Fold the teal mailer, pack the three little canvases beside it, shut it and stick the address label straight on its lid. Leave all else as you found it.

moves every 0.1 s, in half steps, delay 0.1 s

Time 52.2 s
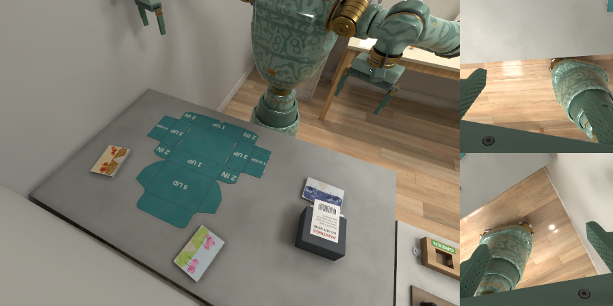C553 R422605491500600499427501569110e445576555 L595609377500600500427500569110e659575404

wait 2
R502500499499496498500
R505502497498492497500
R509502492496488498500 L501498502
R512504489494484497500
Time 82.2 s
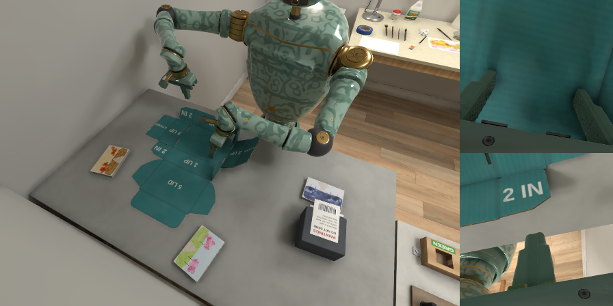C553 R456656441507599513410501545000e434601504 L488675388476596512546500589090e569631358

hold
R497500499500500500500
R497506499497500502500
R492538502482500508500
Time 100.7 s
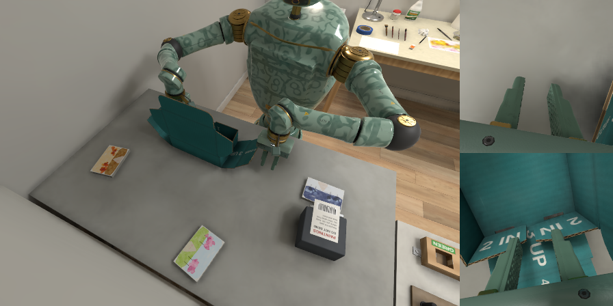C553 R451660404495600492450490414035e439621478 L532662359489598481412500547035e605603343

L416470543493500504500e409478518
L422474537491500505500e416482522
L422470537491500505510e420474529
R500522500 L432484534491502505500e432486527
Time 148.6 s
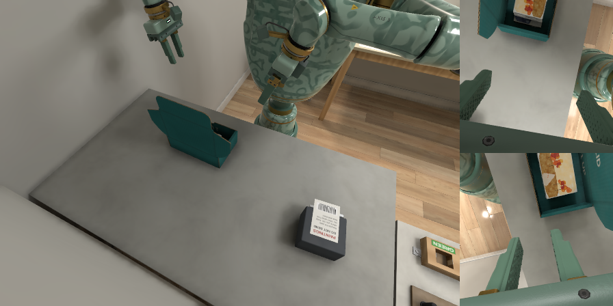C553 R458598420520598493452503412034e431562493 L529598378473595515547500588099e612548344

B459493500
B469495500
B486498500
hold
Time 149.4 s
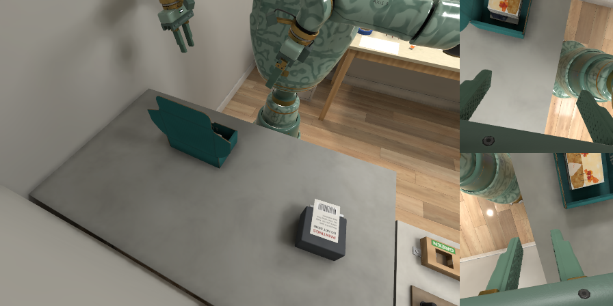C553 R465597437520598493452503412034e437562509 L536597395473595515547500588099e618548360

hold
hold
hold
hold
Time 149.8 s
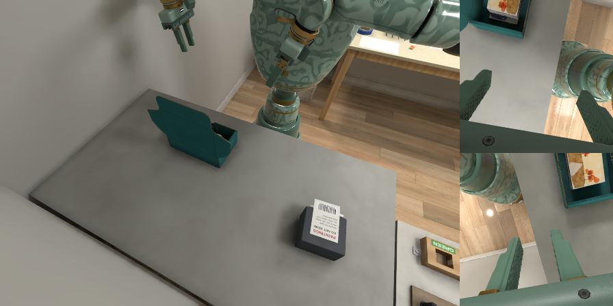C553 R465597437520598493452503412034e437562509 L536597395473595514547500588099e618548360

R463528480 L481532474504500507460
R424556456 L458566446510500513460
R409568449 L451578434512500516460
R408568447 L451576434510500517475
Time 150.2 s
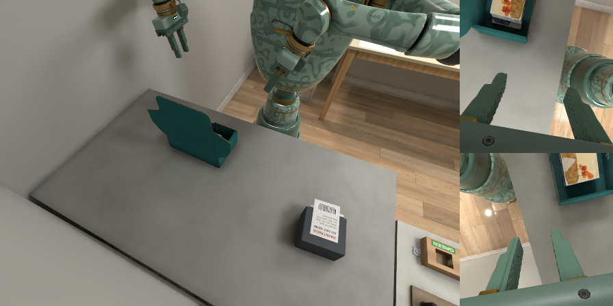C553 R457603433520598493452503412034e437564507 L531604390468593518547499588059e618556359

R414564446 L452570435509500516500
R419556435 L449564430510500517500
R441538412 L446552421510498517500
R463520390499500503500 L443540413509498516500
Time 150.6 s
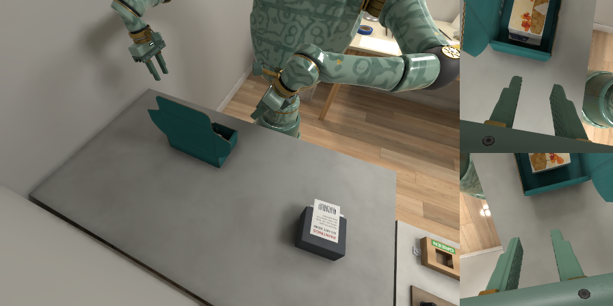C553 R438617420521598493452504412034e438572495 L520619376458587526548497588034e615572361

R476506378 L442530411505498513500
R483500385 L446526418502498508500
R493498431 L467514450500500504500
R498498476 L488504484
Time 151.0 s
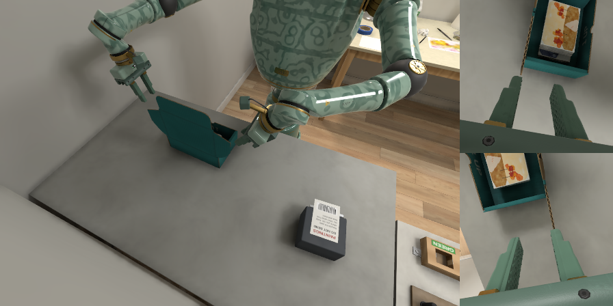C553 R431619396521598493452504412034e445573467 L507627357450581531548496588034e603579364

hold
hold
R502498499
hold
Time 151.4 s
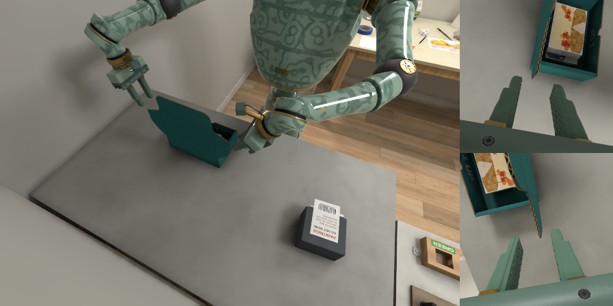C553 R431619393520598493452503412034e446572464 L506627355450581530548497588034e601579365

R503514498 L493510504
R511540496 L480530514500498500500
R517558493498498501500 L470548520498498501500
R516562491 L467552519498498501500
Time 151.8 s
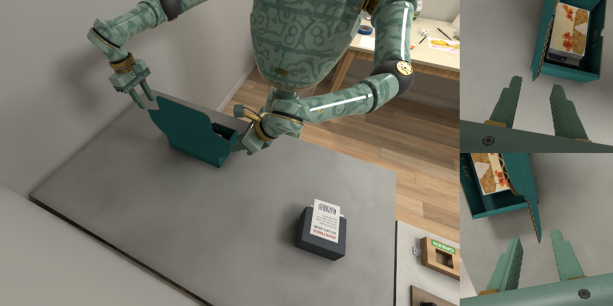C553 R432623392520598493452503412034e447575463 L504630356450581530548497588034e599581366

R512548493498500501466 L476538514498498501466
R505522497 L491516508
hold
R501498502
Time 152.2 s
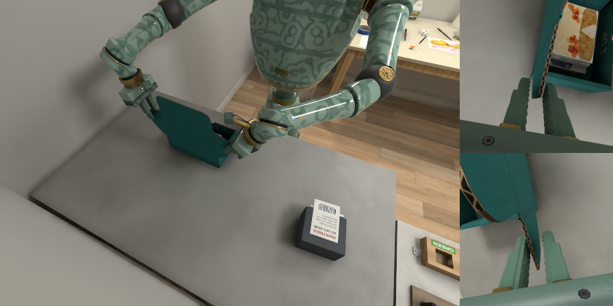C553 R434633390519598492453502412002e449580463 L498639359449581529547498588003e594585369

R503498505501514502500 L502498503500486500500
R507498512501538502500 L504498511499462498500e541490483
R513498518501556502500 L508498523497444499500
R517498518501566502500 L508498530499434498500
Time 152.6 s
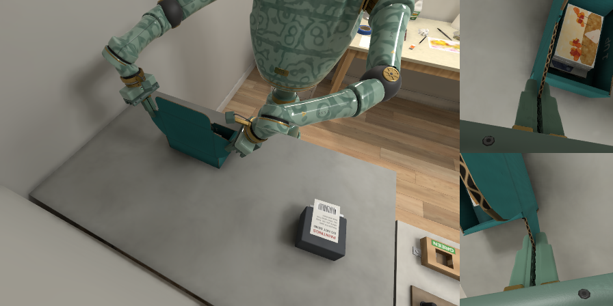C553 R434633391518598489442501419002e447580466 L499639360446581522534498594002e598585367

R519498517504570502500 L503500533501430497500e514496497
R521498513504576502500 L496500534501426497500e492520509
R525500511501578502500 L492500534498424497500e469530518
R529502511498582504500 L488502535496420500500
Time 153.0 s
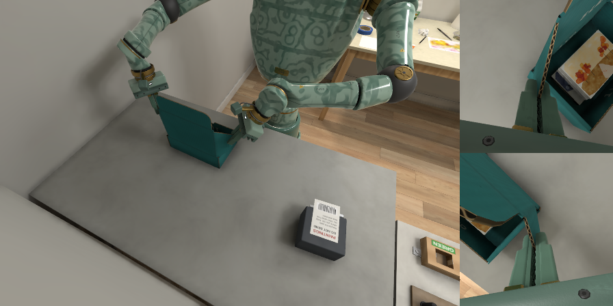C553 R438633394509598482409501459002e443580476 L500639367443582491482498598002e603584366

R531502510493580504500 L483506535491422505500
R533506513485576506500 L484510537484424509500
R535512517475570509500 L485514538479430516500
R534518520468562509500 L487520537473438522500
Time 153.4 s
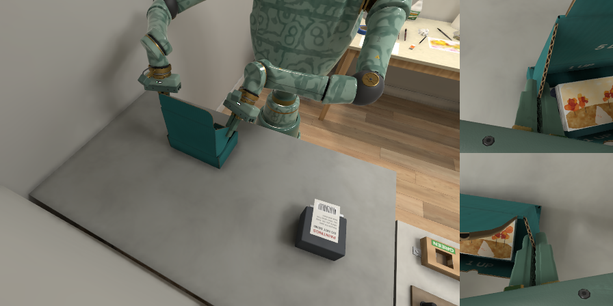C553 R445634397493596474402498520002e441580483 L497639374456577454429502570002e589593374

R532522521464548509500 L492524534470450524500e448556578
R526524522462532510500 L497524532470468524500e469544563
R519526521466516513500 L502524524470486520500e487534546
R516530521465506515500 L506526522466496517500e494530538
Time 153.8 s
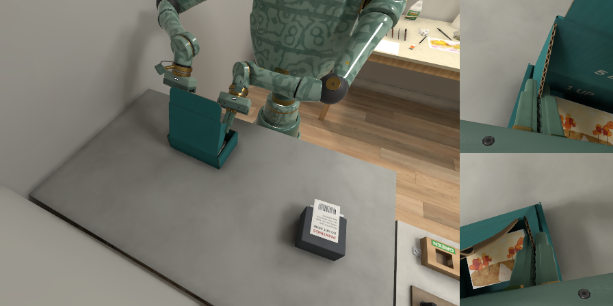C553 R451638401473585454416503555002e441585494 L496644381466557425408496538002e579605390

R514530520469500518500 L508528518464500514500e494526533
R511530519471496519500 L506526515466502513500e494522533
R511526515478496515500 L504520511473504509500e495516528
R507516508491498508500 L502510508483502503500e496508516
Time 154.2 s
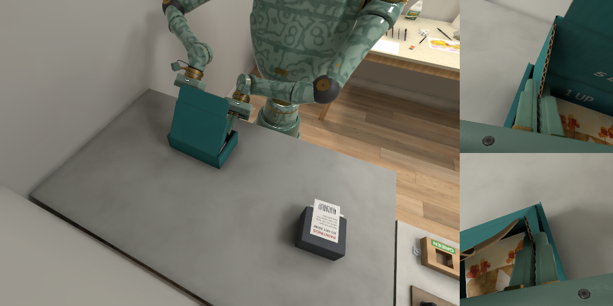C553 R454643406462566435417507555002e444591505 L497650384461531413408492538002e578611397

R504508502499498503500
hold
L498498501
R502504499503500501513
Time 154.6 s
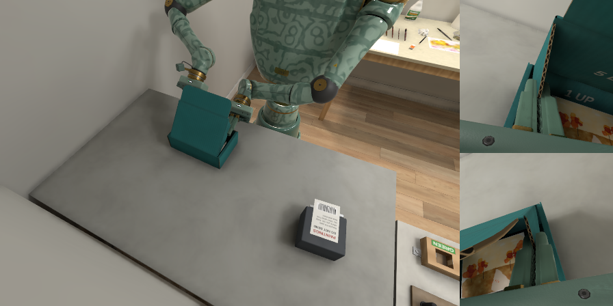C553 R454645407461561431416507554002e445592507 L498651385460525412408492539002e578613399

hold
hold
R499500498503498501500
R502492508
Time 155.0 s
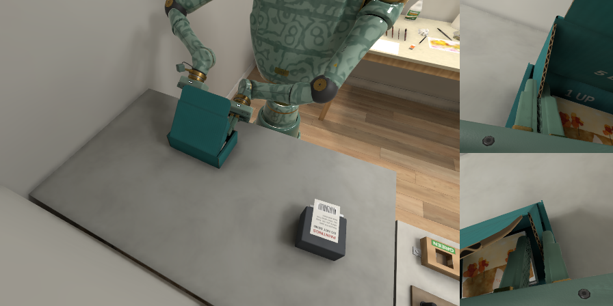C553 R455645407461561431416507554015e445593507 L497651385460525412409492540002e578612399

R510466538
R508446558505494501500
R485450550519472505500
R465458531530454508500
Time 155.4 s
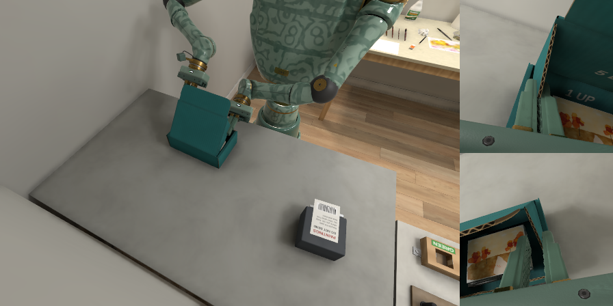C553 R456638415464564432413504550015e443587513 L497651386460525412409493540002e578612399

R466450505533446509500
R480440489534444508500
R489436481535444510500
R494434478535442510540
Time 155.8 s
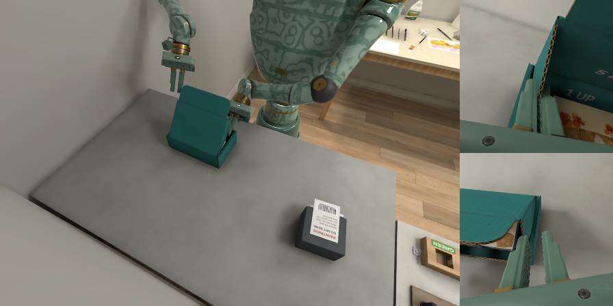C553 R450626416484578440401489511015e440571518 L497651385460525412408493540002e578612399

R500436475535442510540
R507446473534442508540
R530468467536442507521e492488405
R550490462535444510500
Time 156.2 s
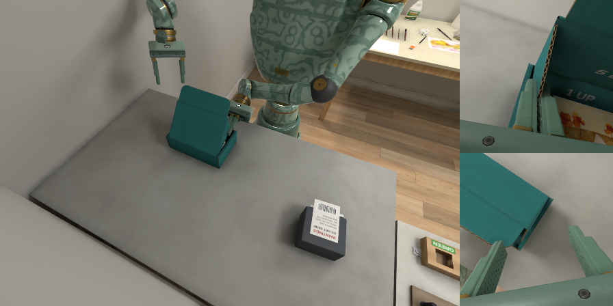C553 R450614410501591459408485465076e437568506 L497651385460525412408493540002e578612399

R556500461535444512500
R557504463534446511500
R555504464535446510500
R559504462533448509500
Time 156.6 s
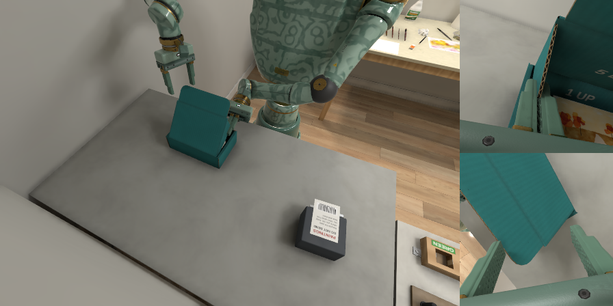C553 R462614402505599486432493427076e439566482 L497651385460525412408493540002e578612399

R567504455523462508500
R563506457513478506500
R535504477
R510500494500498500500
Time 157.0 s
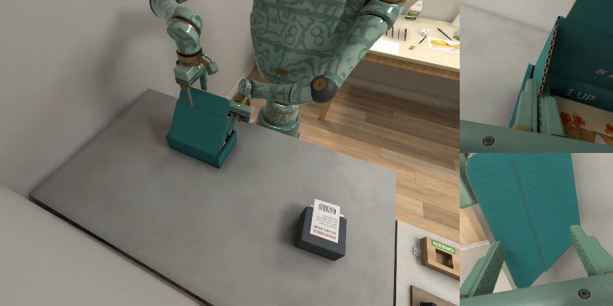C553 R475615392501600503453503412076e447564459 L497651385460525412408493540002e578612399

hold
hold
hold
R504538511500498500500
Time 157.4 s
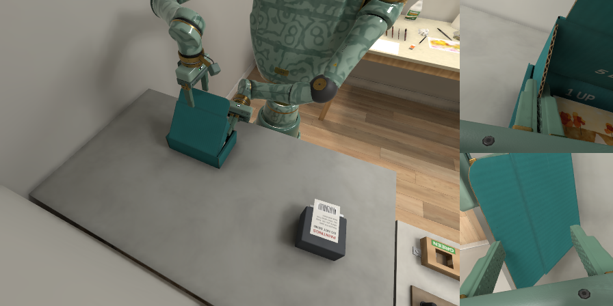C553 R475615392501600503453503412076e448564458 L497651385460525412408493539002e578612399

R508574523
R508572523500498500500
R502558512
R500550504498500501500
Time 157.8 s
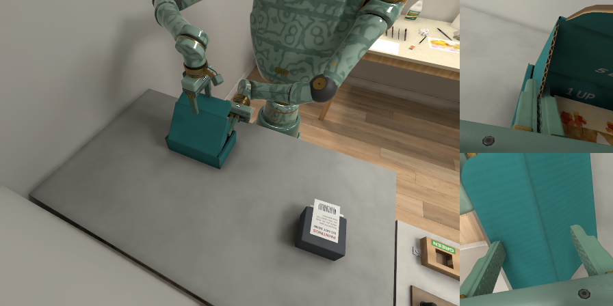C553 R477627396502600504455505411077e448570460 L497651385461524411408494539002e578612400

R500540500498500501495
R498534497
R496532493498500501492
R495528491
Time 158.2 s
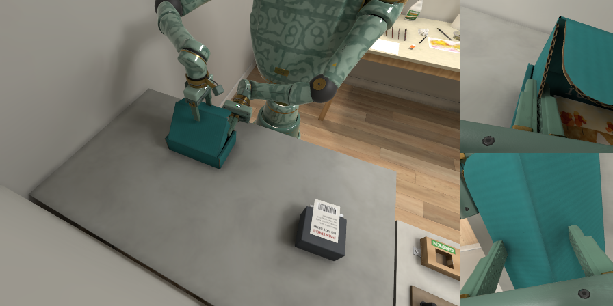C553 R477636396502600504455505411065e449575461 L497651385461524411408494539002e578612400

R494524490497500502490
R495522491
R496520493498502501490
R495516491491502505500
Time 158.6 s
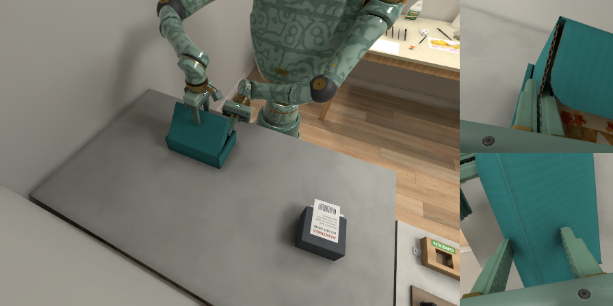C553 R476639394501600502455502411048e450578460 L497652385461524411408494539002e578612400

R496514493483500507494
R497510495487500505500
L500496500501500502513
hold
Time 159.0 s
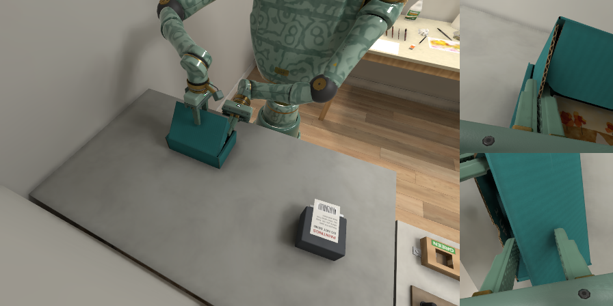C553 R475640392497600493455493411042e449580462 L497651385461525412408494539003e578612400

hold
hold
L503502505
L518510536e518530524
L530518561
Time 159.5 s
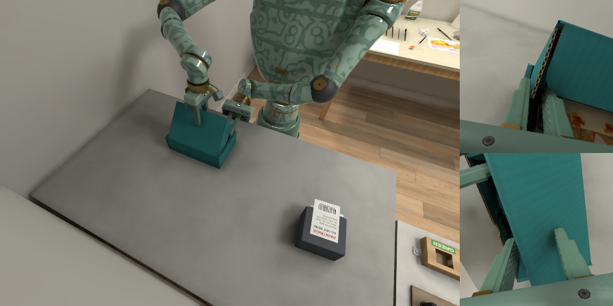C553 R475640392497600494455493411042e449580462 L498651386460524412408493539015e578612400

L524512546
L512502514499504498500
L522498485503528489500
L540496473508546482500
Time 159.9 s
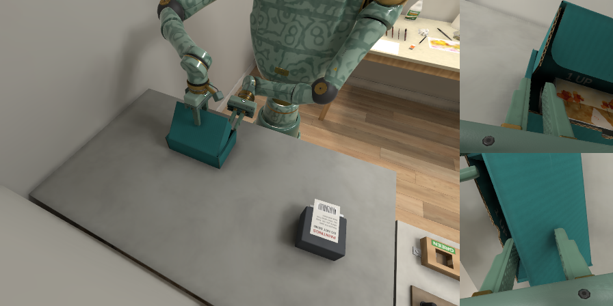C553 R475641392497600494455493411042e449580462 L502653394459525412409493540015e582618404

L535498477505534485500
hold
L500500500501502497500
hold
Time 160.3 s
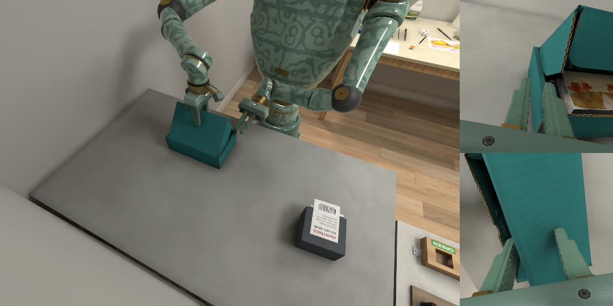C553 R475641392497600494455493411042e449580462 L508653390443532424420500560015e592612388

hold
hold
hold
L485502486506518494500e493458463
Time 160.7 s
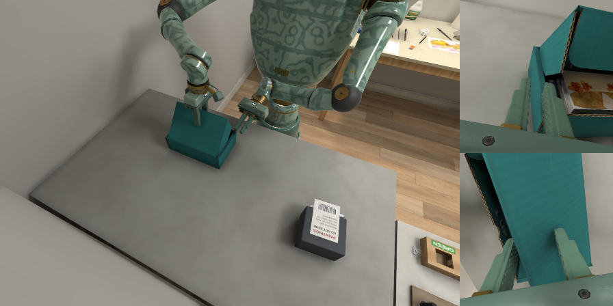C553 R475641392497600494455493411042e449580462 L508653390443532424420500560015e592612388

L470504471511534491485e491424436
L473512474508524493500e491446459
R498502501498500501500 L484520488
R502514508488500507500 L492522498
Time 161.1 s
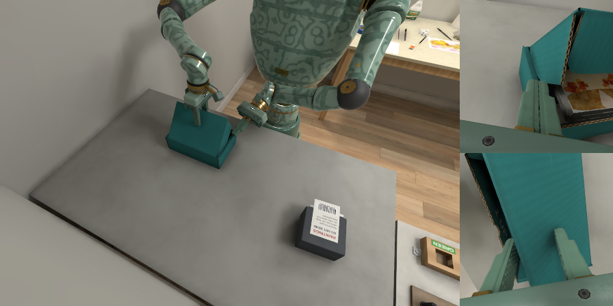C553 R475641392497600494455493411042e449580462 L504654386434538436430500572000e590602380

R506524515477500513500 L497520499
R508530518471500514500 L501514502
R507532517469500515500 L501512502
R505532513471500514500
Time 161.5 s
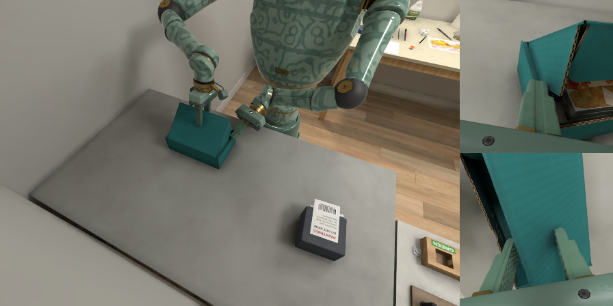C553 R476645395489597479456476413043e447584469 L503657386433537436431500572000e589603381

R505532513470500512500
R506532510470500512500
R505530509476500511500
R506522510507500496500
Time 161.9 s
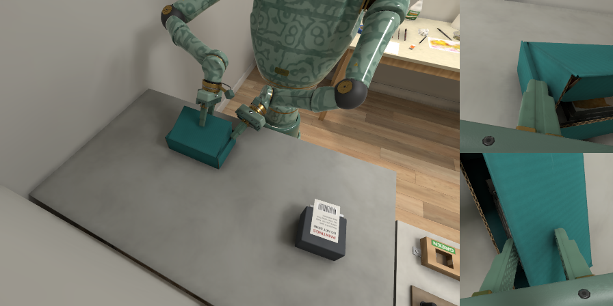C553 R477651397478588457460452422042e447591478 L503657386433537436431500572000e589603381

R507512517538498483515
R509504520545498479500
R513502523539500480531
R512504521532500484500
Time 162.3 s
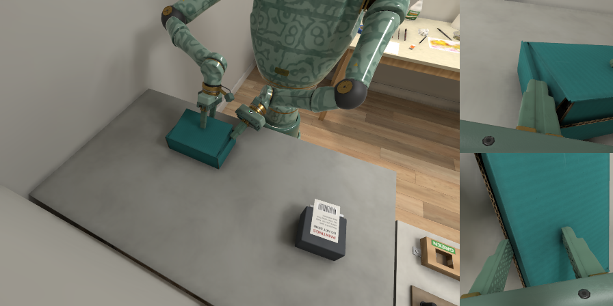C553 R479654400486595472458469415058e447590475 L503657386433537436431500572000e589603381

R507506517527500487504 L503512501502502496500
R506512515522500490500
R503514510517500493500
R504514507512500493500
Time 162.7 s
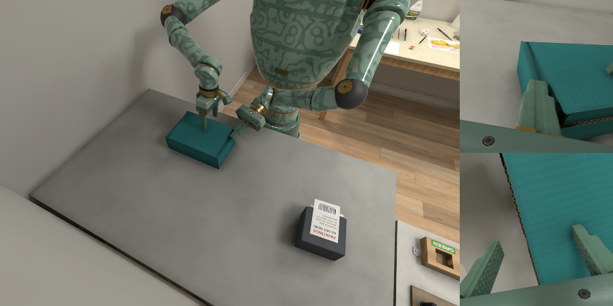C553 R481656404496600492456491411080e448588471 L503657386432537436431500573000e589603381

R503514505510500494500
R499516503508500498500
R498518501
hold
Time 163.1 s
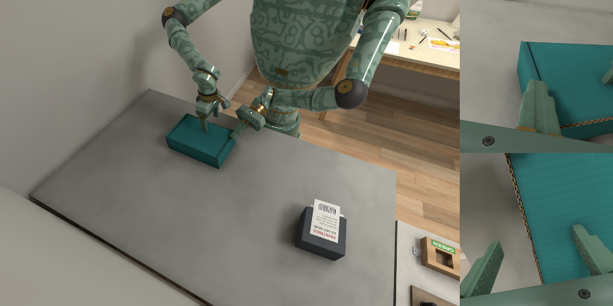C553 R481659405500600499456499410080e450589468 L503657386432537436431500573000e589603381

R499512503
R499512503503500498500 L501512502
hold
hold
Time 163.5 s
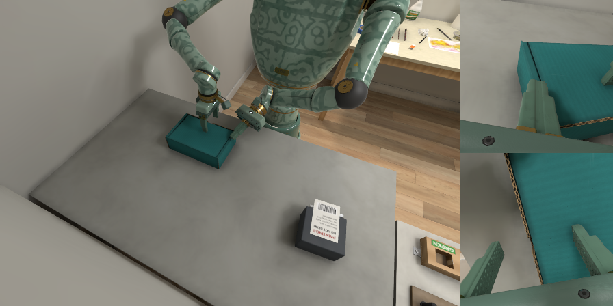C553 R481659405499600498456498410080e450589469 L503657386432537436431500573000e589603381

R497462499 L503464498502500496530e504480484
R491416496503504498460 L507420489500500491500e513456463
R470396480498518497460 L522408462488506475500e520428447
R450410469494534494470 L541428440476514458500e526410441
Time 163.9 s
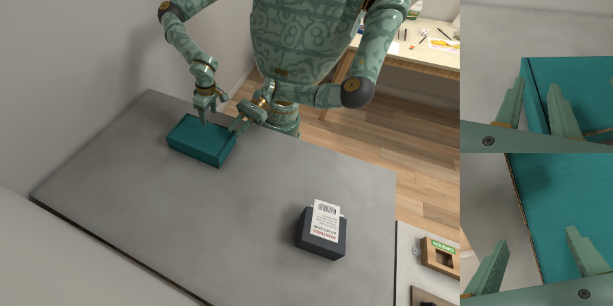C553 R480648404500600499453499412050e448584469 L504647384434540436432504573030e591598377

R430422457492542493500 L550444423470518451500e531400445
R418434450492546493500 L554454414468518447500e533398453
R416436449490548494500 L556456413468516447500e532396463
R416436449489550493500 L558456412468516447500e531396473
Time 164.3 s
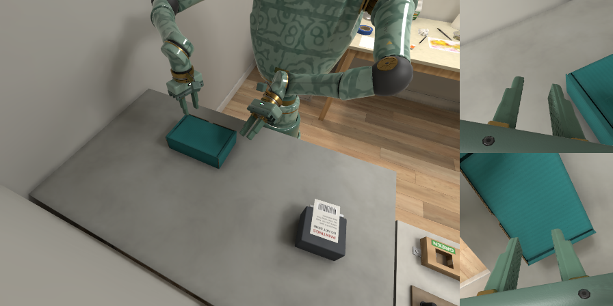C553 R464631395505600492427498431036e444575469 L515636367441548435451544576030e597578365

R417436451489550493500 L558456412468518447500e542414481
R425444453490544494500 L559458413468518447500e557444486
R454466471494526497500 L559458413468516447500e561460490
R485488490 L557458414469516449500e562470495
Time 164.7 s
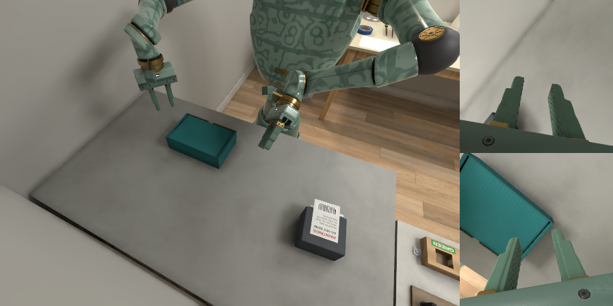C553 R447618385506598483408499460036e444569467 L527627348451551429485575565030e607560360

R500498500499502503500 L557458414469518449500e565478497
L554462421470516451500e553478500
L534476451480510470500e531488501
L510490485
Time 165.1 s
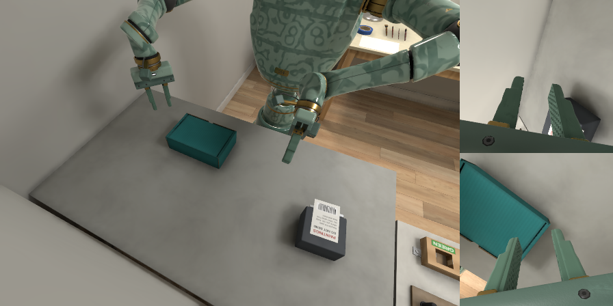C553 R446618384505598482408498462036e444568466 L538618330461550423521586546030e620554359

hold
hold
L501500502
hold
B498498501
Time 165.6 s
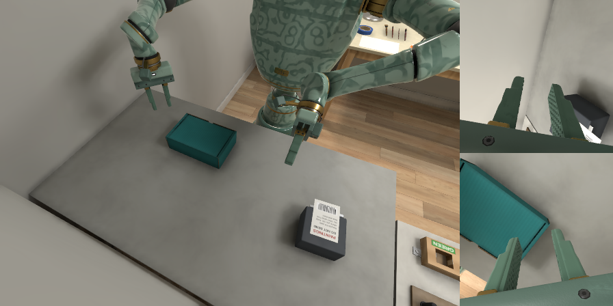C553 R446618384505598482408498462036e444568466 L539618329461550423522587545030e621553360

L501500502499500498500 B493492504
B487484509
B481477513
B476472516
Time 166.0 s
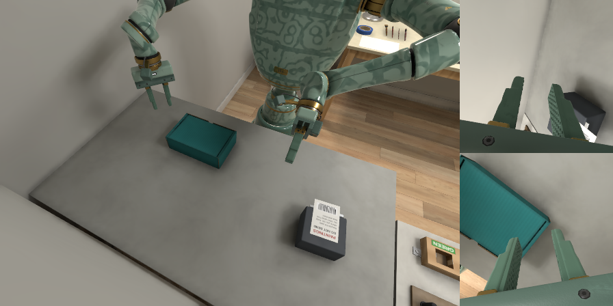C553 R446618386505598483408498460036e443568469 L539618333462550422522586545030e621553365

B473468518
B472467519
B474469518
B477473515
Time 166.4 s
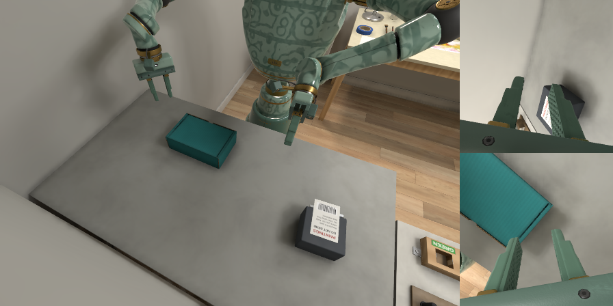C553 R445618397506598483410498456036e438568478 L541618348466550420520587546030e621553384

B482479512
L501500497 B489486508
B495494503
hold
